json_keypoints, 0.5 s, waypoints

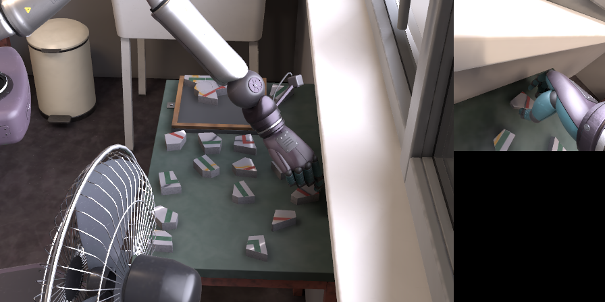R 699 -230 51, 28 10 -96, 39 -92 2, 32, tips 15 14 124, 15 79 125, 7 44 74, -10 40 66, -22 39 60. Base. Camera 235 -1382 1052, 20 77 -60, 97 -24 1
{"arm": {"points": [665.4, -242.2, 165.3, 688.6, -206.3, 50.2, 708.9, -254.3, 51.1], "thumb": [15.1, 14.3, 124.0], "index": [15.3, 79.1, 125.3], "middle": [6.6, 43.8, 73.9], "ring": [-9.7, 39.9, 66.3], "little": [-21.5, 39.2, 59.7]}, "base": [0.0, 0.0, 0.000]}

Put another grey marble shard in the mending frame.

{"arm": {"points": [665.3, -242.7, 137.7, 689.1, -206.8, 22.6, 709.1, -255.2, 23.6], "thumb": [15.2, 14.2, 124.0], "index": [15.4, 78.5, 125.3], "middle": [6.6, 43.8, 74.0], "ring": [-9.7, 39.8, 66.3], "little": [-21.3, 39.2, 59.7]}, "base": [-0.1, 0.0, 0.000]}
